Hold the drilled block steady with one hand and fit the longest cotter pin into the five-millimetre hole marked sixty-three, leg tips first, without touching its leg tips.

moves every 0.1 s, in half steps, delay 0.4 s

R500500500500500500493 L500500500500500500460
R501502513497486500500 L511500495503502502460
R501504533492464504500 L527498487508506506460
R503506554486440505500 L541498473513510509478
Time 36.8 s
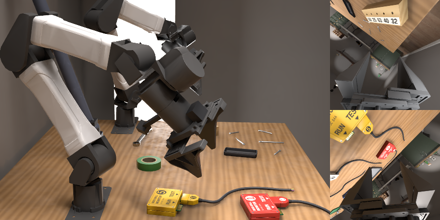C515 R523586475569572510538452579075 L530587638568560459513546588075

R505506575482420504500 L554496463519514511500
R508500585480408500500 L565494458525514510500
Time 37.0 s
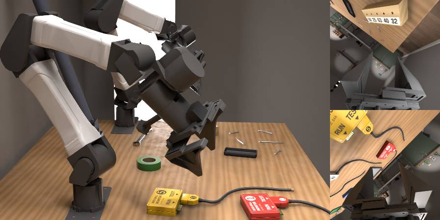C515 R523586475569572510538452579068 L530587638568560459513546588051

R510498589479404495500 L569498451529512508500
R510500589480402493500 L572502448530508507500
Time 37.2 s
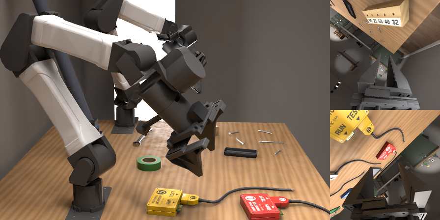C515 R523586476567573513534454582068 L530587636566562457514546588018

R510502589480402493500 L576506446531506505500
R510502589483402493500 L579506446530500502500
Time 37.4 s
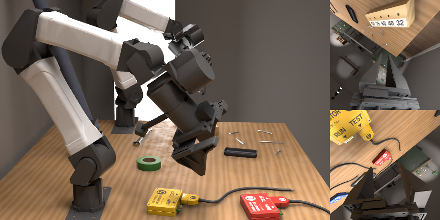C515 R523588482562575522520457588068 L533587632561565455519543588018

R510500589484402491500 L583506444530496497500
R511502591487402488500 L585506440527492493500
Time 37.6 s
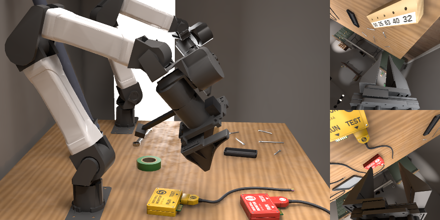C515 R524588488556576532500462592068 L538587627557569455524539589018

R508502592488402486500 L585506440527488490500
R507506596491402486500 L588508440525484486500
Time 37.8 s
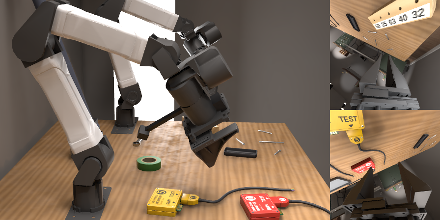C515 R525589495549578540478466591068 L541588621553573456527534590018

R507506596493400485500 L588508440522482484500
R507506599496400485500 L587510442520480480500
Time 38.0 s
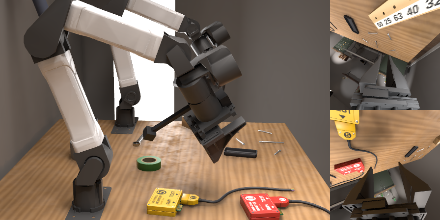C515 R526589501539579547458470585068 L546589615552576460530528591018

R506506601497400483500 L582510441517478480500
R506506605500400483500 L581508442515478479500
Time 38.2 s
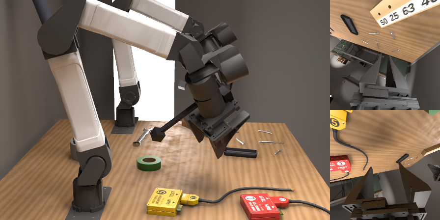C515 R527590508530579553439474575068 L550590610552578464530523593018

R504508607503400482500 L577508445511476478500
R505508610506400485500 L572506448509478477500
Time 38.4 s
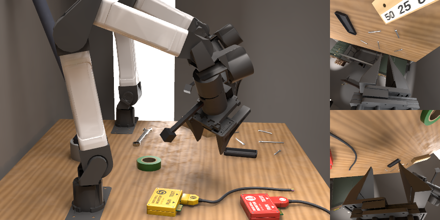C515 R528590515520580557423477559068 L555592604554578469530517594018

R502510610509402484500 L566508454508478479500
R500510609512406487500 L560508457507480480500
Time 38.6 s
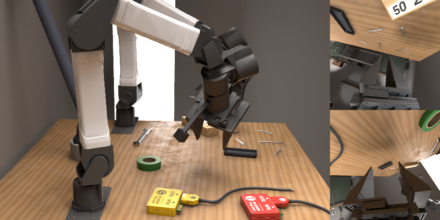C515 R529591522510580559411481541068 L559594600557578473528512595018

R498510605514412488500 L556506459504482481500
R498510595514422491500 L551506463503482482500
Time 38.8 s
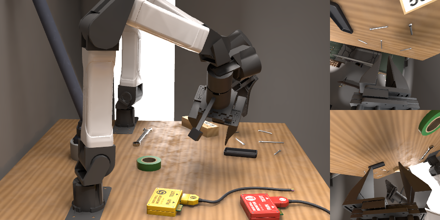C515 R530592531499580560403485519068 L563595595560577478525509596018

R499508583515434493500 L545504468502484484500
R497508569512446497500 L541504473501486486500
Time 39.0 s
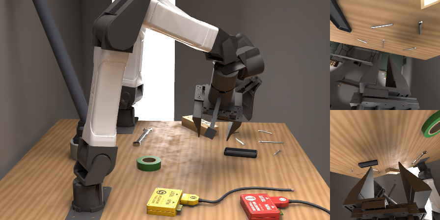C515 R531592536492580559401488503068 L565597592562576480523506597018

R496506556510458497500 L536502477502488487500
R495506541507470500500 L530500482
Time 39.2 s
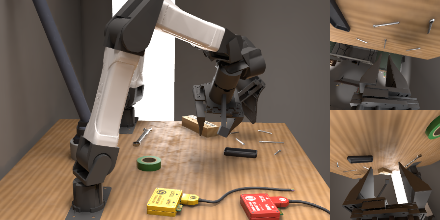C515 R532593547480579558403493477068 L568598589566574484519503598018

R496504526 L522498486500494493500
R496504516502490504500
